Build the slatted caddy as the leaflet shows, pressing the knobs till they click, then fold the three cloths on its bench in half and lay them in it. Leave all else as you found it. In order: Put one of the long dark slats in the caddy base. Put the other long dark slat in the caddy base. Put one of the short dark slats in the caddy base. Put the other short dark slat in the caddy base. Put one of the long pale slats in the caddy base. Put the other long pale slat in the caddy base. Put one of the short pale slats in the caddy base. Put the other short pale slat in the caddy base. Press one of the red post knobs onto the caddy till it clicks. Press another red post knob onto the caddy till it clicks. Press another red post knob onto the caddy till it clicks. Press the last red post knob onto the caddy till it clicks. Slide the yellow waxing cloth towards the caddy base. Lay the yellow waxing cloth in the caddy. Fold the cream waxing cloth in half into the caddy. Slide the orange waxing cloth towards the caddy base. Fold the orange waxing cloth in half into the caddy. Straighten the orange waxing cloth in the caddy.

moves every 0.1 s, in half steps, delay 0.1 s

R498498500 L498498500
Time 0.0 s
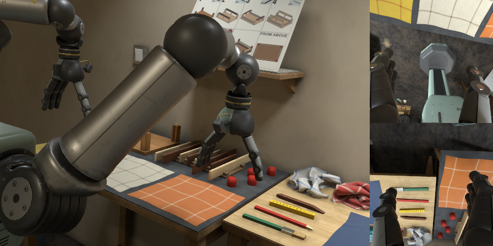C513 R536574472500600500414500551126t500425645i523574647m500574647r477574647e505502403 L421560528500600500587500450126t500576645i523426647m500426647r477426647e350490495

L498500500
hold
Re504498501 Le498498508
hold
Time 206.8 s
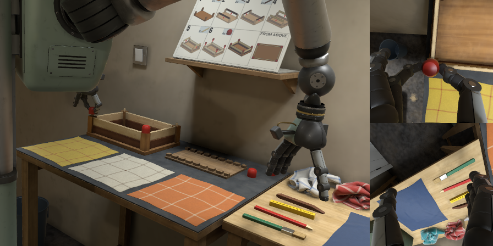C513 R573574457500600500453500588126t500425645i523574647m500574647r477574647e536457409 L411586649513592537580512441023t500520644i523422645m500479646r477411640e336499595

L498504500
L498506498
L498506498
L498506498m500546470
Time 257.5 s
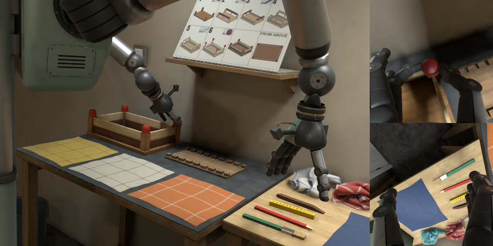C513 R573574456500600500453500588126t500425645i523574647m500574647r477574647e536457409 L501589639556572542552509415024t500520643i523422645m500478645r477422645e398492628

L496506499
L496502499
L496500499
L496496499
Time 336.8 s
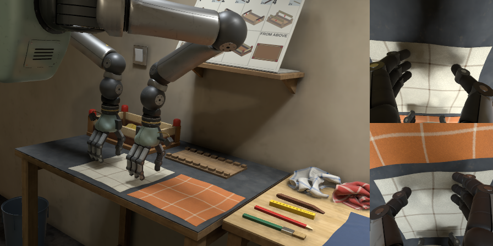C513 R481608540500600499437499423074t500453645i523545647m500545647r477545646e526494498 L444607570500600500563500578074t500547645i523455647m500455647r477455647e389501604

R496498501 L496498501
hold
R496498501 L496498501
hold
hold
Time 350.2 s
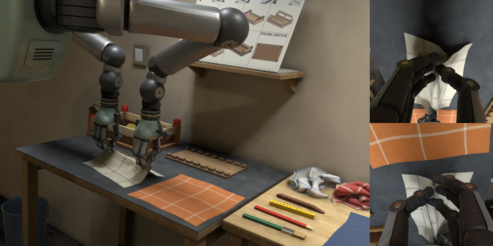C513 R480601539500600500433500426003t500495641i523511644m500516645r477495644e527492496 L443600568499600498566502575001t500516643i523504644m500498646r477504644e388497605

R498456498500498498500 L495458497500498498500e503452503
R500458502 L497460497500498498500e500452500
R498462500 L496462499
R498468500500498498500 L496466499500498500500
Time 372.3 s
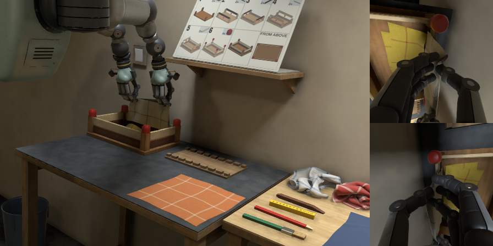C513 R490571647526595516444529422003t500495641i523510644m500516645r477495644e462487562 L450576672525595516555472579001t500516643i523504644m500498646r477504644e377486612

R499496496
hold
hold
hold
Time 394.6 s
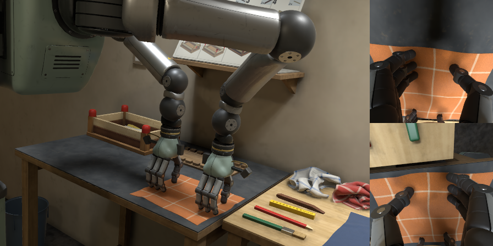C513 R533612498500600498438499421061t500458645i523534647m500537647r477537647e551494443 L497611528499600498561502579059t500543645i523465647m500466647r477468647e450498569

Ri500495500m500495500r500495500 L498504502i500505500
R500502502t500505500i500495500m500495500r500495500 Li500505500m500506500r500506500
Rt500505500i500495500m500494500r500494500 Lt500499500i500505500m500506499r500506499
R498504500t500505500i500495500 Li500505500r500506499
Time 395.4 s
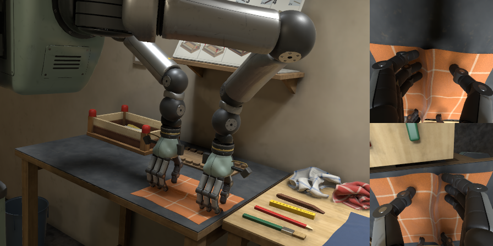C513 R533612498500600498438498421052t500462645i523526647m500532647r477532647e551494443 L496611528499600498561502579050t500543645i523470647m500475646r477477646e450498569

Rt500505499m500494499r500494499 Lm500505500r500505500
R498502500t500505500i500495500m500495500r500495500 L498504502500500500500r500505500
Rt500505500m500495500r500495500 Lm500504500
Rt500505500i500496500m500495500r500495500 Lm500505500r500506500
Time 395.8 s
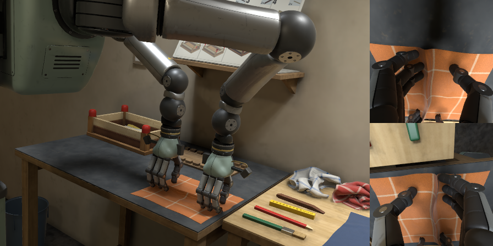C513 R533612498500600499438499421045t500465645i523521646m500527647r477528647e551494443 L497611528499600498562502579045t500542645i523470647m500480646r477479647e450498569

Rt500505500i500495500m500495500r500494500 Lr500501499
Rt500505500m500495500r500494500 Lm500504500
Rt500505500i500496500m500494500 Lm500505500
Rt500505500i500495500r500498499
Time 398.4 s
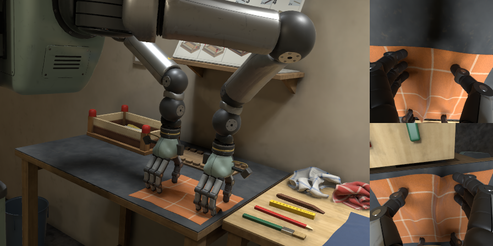C513 R533612499499600498438498422085t500447644i523545646m500551646r477551646e551494444 L496611527500600498561502579076t500545645i523450646m500451646r477452646e450498569

Rt500520499i500492500m500487500r500489500 Lt500493500i500506501m500503500r500503500
R496504499t500520499i500491500m500489500r500490500 L498502502t500490500i500507501m500505500r500505500
Rt500514499m500494500r500494500 Lt500488499i500507500m500507500r500506500
R497502497t500510499i500490500m500494500r500494500 Lt500491499m500505500
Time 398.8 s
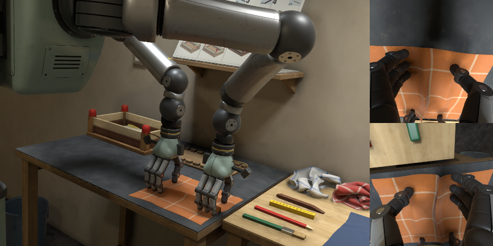C513 R533612499500600499438499422062t500460644i523543647m500539646r477542646e551494443 L497611528500600498561502579072t500543645i523453647m500453647r477454647e450498569

Rt500506500r500495500
Rt500503500i500492500m500496500 Lt500496500i500505500m500502500r500503500
Ri500492500r500497500 Lm500502500
Rt500501500m500498500 Lt500498501
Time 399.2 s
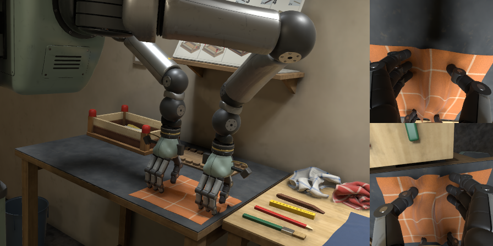C513 R533612498499600498437498422050t500467644i523539647m500534646r477536646e551494443 L497611528499600498561502579062t500537644i523457646m500457647r477457647e450498569

hold
Rt500500501 Lt500499500
hold
Lt500499500
hold
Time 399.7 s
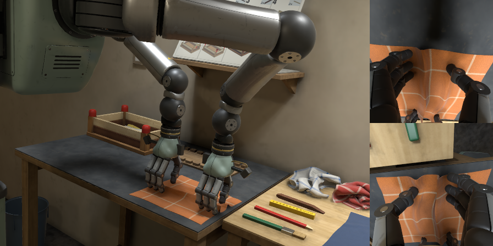C513 R533612498499600498438498422048t500467645i523535647m500533646r477535646e551494443 L497611528500600498561502579061t500537645i523459647m500459647r477459647e450498569

Rr500499500
Rt500499500i500497500r500499500 Lt500500501
Rt500494500i500502500m500505501r500504500 Lt500504501i500499500m500498500r500498500
Rt500487500i500509500m500512501r500510500 Lt500510500i500495500m500495500r500495500
Rt500484500i500513500m500515500r500513500 Lt500512500i500493500m500494500r500493500
Rt500484500i500514500m500514500 Lt500514500m500495500
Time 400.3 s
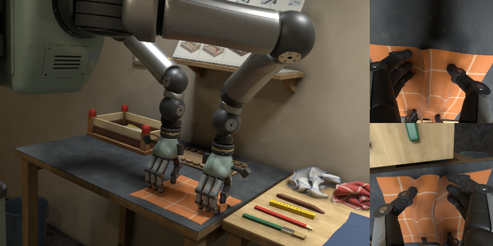C513 R533612498499600499438499422057t500462645i523537647m500537647r477540647e551494443 L496611527499600498561502579065t500538645i523457647m500456647r477457647e450498569

Rt500486500i500513500m500512500 Lt500514500i500495500
Rt500488499i500511499m500509499 Lt500514500i500496500
Ri500509499m500507499 Lt500513500i500496500
Ri500507499
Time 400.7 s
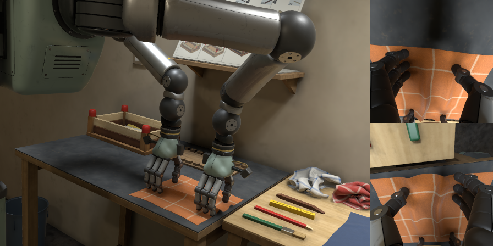C513 R533612498499600498438498422085t500447644i523550646m500550646r477547646e551494443 L496611527499600498562502579079t500549645i523452647m500453647r477452647e450498569

Ri500504500 Lt500509499
Rt500498500i500498500m500499500
Rt500501501i500499501m500499501r500500501 Lt500505499
Rt500507501i500496501m500496501r500498500 L498500502t500502500
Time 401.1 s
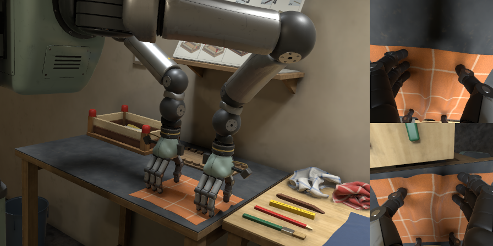C513 R533612498499600498438498422089t500445644i523553646m500552646r477547646e551494443 L497611528499600498561502579086t500556644i523451646m500452647r477452647e450498569

Rt500513501i500494501m500495501r500495500 Lt500499500i500499500
Rt500519500i500491501m500492501r500492500
Rt500522499i500490500m500490500r500491500 L498502502t500495501i500501500m500501500r500501500
Rt500516499m500493500r500494500 Lt500491501i500503500m500503500r500503500
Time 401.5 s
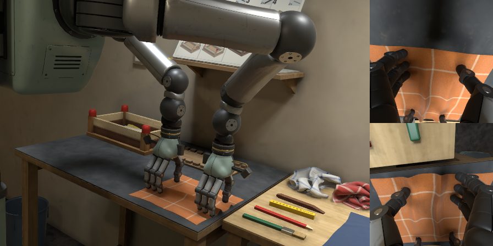C513 R533612499499600499438499422077t500454645i523549647m500548647r477542647e551494443 L497611528499600498561502579086t500555644i523450646m500452647r477452647e450498569

Rt500509500i500495500r500497500 Lt500487501i500505500m500505500r500505500
R498500500t500506500i500493500m500493500r500495500 L496500499t500486500i500506500m500505500r500505500
Rt500504500 Lt500489500
R497502497t500502500 Lt500493500
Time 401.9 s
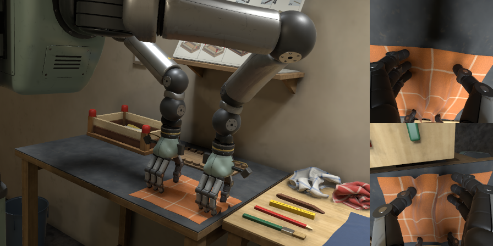C513 R533612499499600499438499422061t500464645i523542647m500542647r477536647e551494443 L497611528500600498561502579074t500548645i523454646m500456647r477456647e450497569

R497502497t500502500i500496500m500496500r500497500 Lt500496500
Lt500498500m500501500
Rt500502500 Lt500497500i500502500m500502500r500501500
Rt500501500 Lt500498500
hold
R496500499 L496500499
R497496497i500499500 L496496499
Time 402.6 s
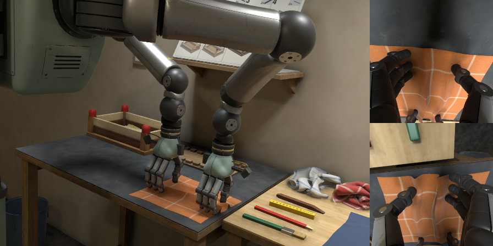C513 R533612498499600499438499422058t500463645i523539647m500539647r477533647e551494443 L497611528499600498561502579071t500546645i523456646m500458647r477457647e450498569

R497490497t500501500i500499500 L496490499
R497482497 L498484500t500500501i500499500m500498500r500499500
R496478499t500497500m500500499r500505500 L498480500t500504500i500496500m500494500r500495500
R496478499t500493500i500503500m500504500r500509500 L496480499t500505500i500495500
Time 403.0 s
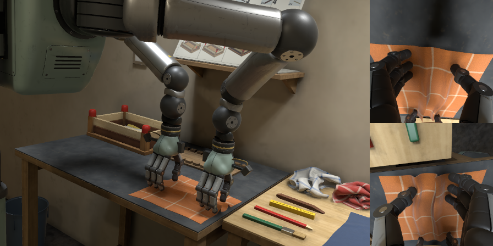C513 R533609498499600499438498422056t500463645i523538647m500537647r477533647e551493442 L497608528499600498561502579071t500546645i523456646m500457647r477456647e449496569

R496478499t500490500i500507500m500508500r500512500 L496482499
R497480497t500489500i500510500m500510500r500512500 L498484502
R497484497r500508500 L500484500
R498488500 L498488500
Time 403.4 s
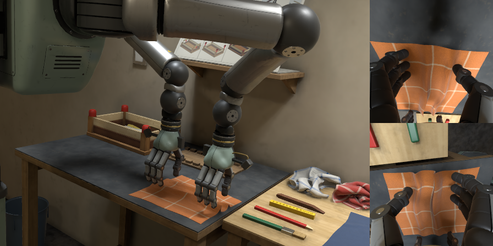C513 R533605497499600499437498422073t500455645i523545647m500545647r477545647e551491441 L497605528499600498561502579079t500549645i523452646m500453647r477453647e449494570

R498490500t500497500 L496492499
hold
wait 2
Rt500503500i500498500m500497500r500497500 Lt500496500i500503500m500503500r500503500
R496500499t500507500i500494500m500494500r500494500 L498500500t500493500i500507500m500506500r500506500
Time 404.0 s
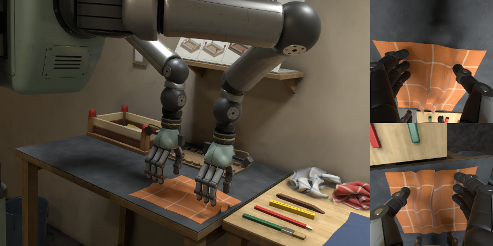C513 R533604497499600499438498422078t500451645i523548647m500547647r477547647e552490440 L497604528499600498561502579079t500549645i523452646m500453647r477453647e449493570

R496502499t500510500i500491500m500490500r500491500 L498502500t500489500i500510500m500510500r500510500
R496502499500502500500t500510500i500489500m500489500r500489500 Lt500490500i500511500m500511500r500511500
R496502499t500508500i500488500m500488500r500488500 L496502499t500491500i500512500m500512500r500512500
R496500499t500509500i500488500m500488500r500488500 L496502499502500500500t500491500i500505500m500505500r500505500
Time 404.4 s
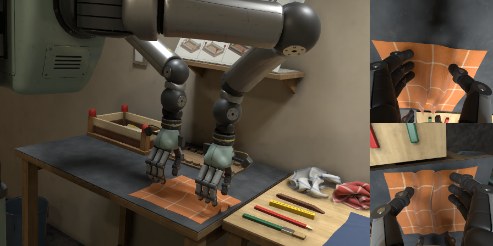C513 R533605497499600498437498422060t500460645i523539647m500538647r477538647e551491440 L497604528499600498561502579060t500540645i523462646m500463647r477463647e449493570

R497500497500502498500t500510500i500488500m500489500r500489500 L496502499t500495500i500505500m500505500r500505500
R497500497t500511500i500495500m500495500r500495500 L498502500t500495500i500504500m500503500r500503500
R497502497t500505500i500495500m500496500r500495500 L498502500i500502500
R496502499500502500500i500499500m500499500r500499500 L498502500t500490498i500506499m500506499r500506499
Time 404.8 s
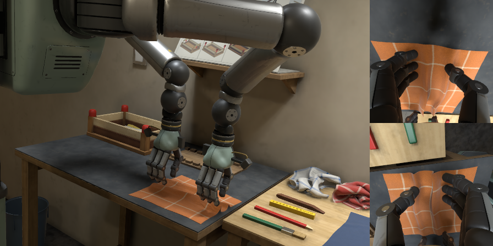C513 R532605497500600499436499423039t500470645i523528647m500527647r477527647e552491440 L497605528499600499561502579047t500534645i523469647m500468647r477468647e450494570

Rt500505498i500496499m500496499r500496499 L498502500t500498500i500501500m500501500r500501500
R496500499t500502500i500498500m500499500r500499500 L498502500
Rt500504499m500498500r500498500
Rt500507498i500496499m500497499r500496499 L496500499
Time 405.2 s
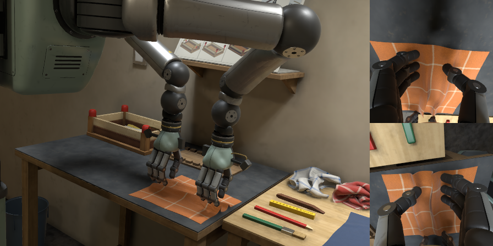C513 R532606497500600499435499424034t500473645i523525646m500525646r477525646e551491440 L497606528499600499561502579042t500530645i523471646m500471647r477470647e450494569

R498500500t500501500i500501500m500501500r500501500
Ri500501500m500501500r500501500 Lt500501500
hold
hold
R496500499t500498500 L498500500
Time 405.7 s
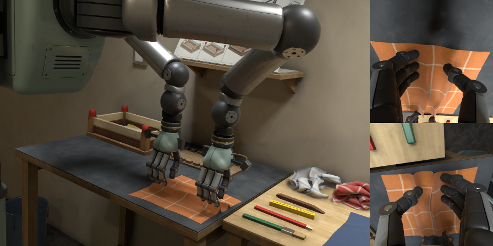C513 R532606497500600499435499424032t500475644i523525646m500525646r477525646e551492440 L496606527499600499561502579043t500531645i523470646m500470647r477470647e450495569

R496504499 L498504500
R498508500 L498508500
R498510500 L498508502
R498510500 L498510502
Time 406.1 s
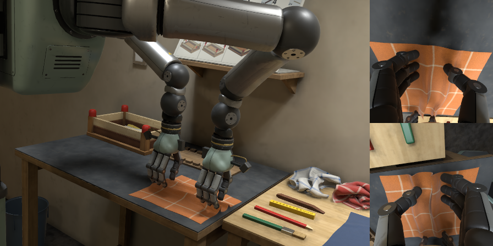C513 R532608496500600499436499424034t500473644i523525646m500525646r477525646e551493440 L497608528499600499561502579043t500531645i523470646m500470647r477470647e450496569

R498508502 L496510499
R498508502 L496510499
R498508500 L496508499
R498506500 L498506500
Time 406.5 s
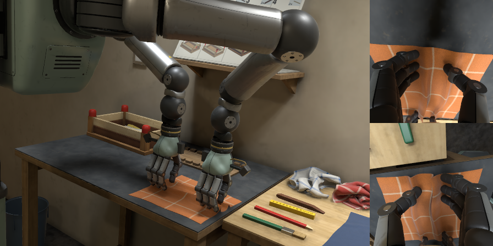C513 R532610497500600499436499424034t500473644i523525646m500525646r477525646e551494441 L496610528499600499561502579043t500531645i523470646m500470647r477470647e450497569

R496504499 L498504500
hold
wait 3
R498500500 L498500500
R498502500 L498502500
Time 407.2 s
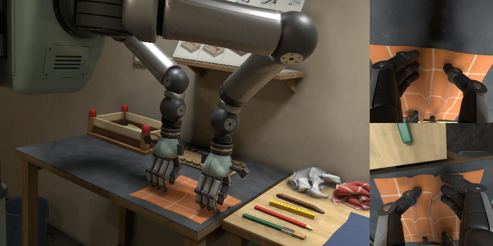C513 R532611497500600499436499424034t500473644i523525646m500525646r477525646e551495441 L497611528499600499561502579043t500531645i523470646m500470647r477470647e450498568

R498502500
R498502500
R498504500 L498504500t500501500
R498504500
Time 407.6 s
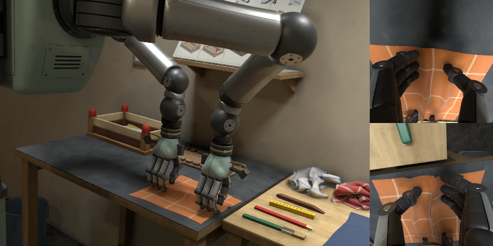C513 R532612496500600499436499424034t500473644i523525646m500525646r477525646e551495441 L497611528499600499561501579043t500531645i523470646m500470647r477470647e450498568

hold
hold
R498504500500502500500t500501501m500501501
hold
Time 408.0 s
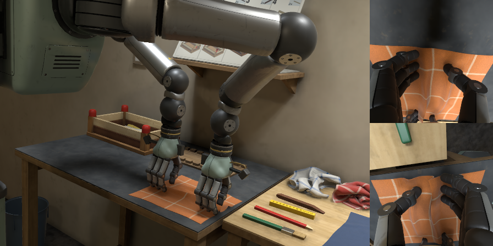C513 R532612496499600498435498424034t500473645i523525646m500524646r477525646e551495441 L497611528499600499561502579043t500531645i523470646m500470647r477470647e450498568

R498502500t500502500i500499500m500500501r500499500
Rt500505499i500497500m500497500r500497500 Lt500501501
R498504500
Rt500503499i500498500m500498500
hold
